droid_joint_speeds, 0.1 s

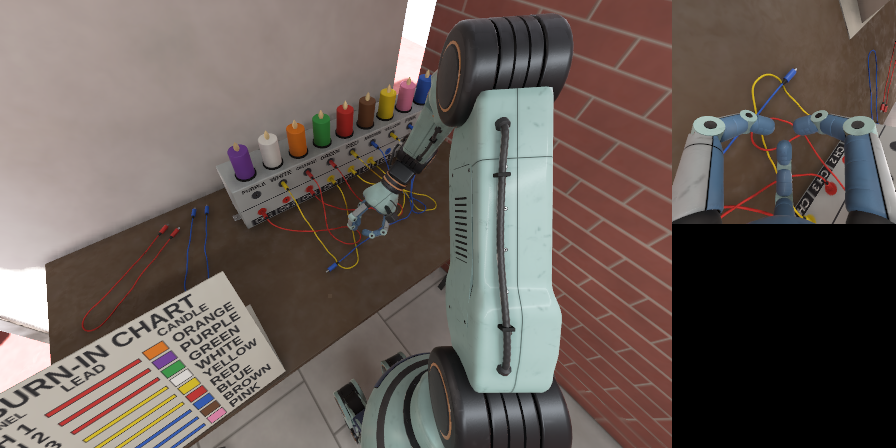R joints 28 35 107 -139 -60 86, 394 -80 90, -3 60 -80, 83 46 32, 24, tips 0 -20 133, 17 10 132, -17 10 133. Torso joints 270. Base. Head -28 54. Camera 38 176 710, 52 -28 -81, -47 -88 0

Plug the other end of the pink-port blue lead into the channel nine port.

[-0.26, 0.07, 0.12, -0.08, 0.16, -0.02, 0.83, 0.000, 0.000, 0.000, 0.000, 0.000, 0.000, 0.000, 0.000, 0.000, 0.000, 0.000, 0.000, 0.00, 0.00, 0.00]
